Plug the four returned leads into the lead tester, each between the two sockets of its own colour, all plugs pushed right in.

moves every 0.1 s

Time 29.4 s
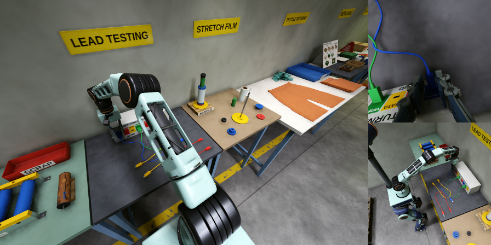C543 R404650386501600500414501449025e469549337

R521469496500510500507
R533470499500516500500
R542477500500521500500e529470491
R549488502500523500500
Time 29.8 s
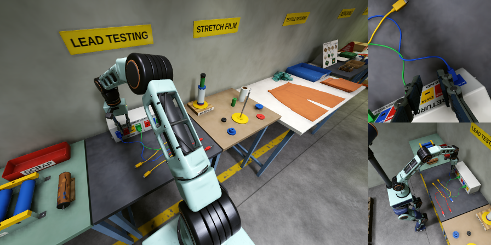C543 R420638386501600501404501472032e479535332

R553496502499523500500
R554501501499523500500
R555502502499523500500
R555502502500523500500
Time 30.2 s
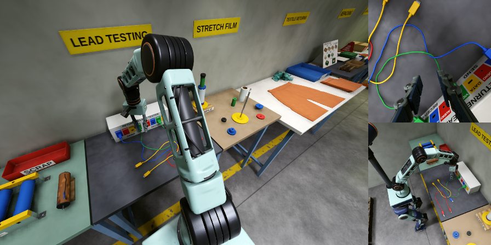C543 R443638387500600500400500507032e491525328

R555502502500523499500
R555502502500523499500
R555502502500523500500
R555503502499523500500
